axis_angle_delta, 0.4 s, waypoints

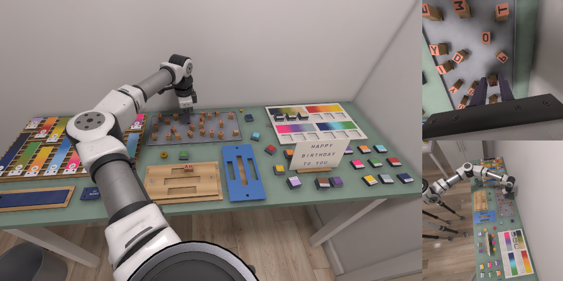R 869 -55 32, 1 0 -100, 100 0 1, 25. Base. Head -13 48. Camera 247 -17 571, 65 -15 -74, -22 -98 0

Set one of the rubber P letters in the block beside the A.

position: 0.0 0.0 -0.1; gripper: 0.9
base: 0.0 0.0 0.0
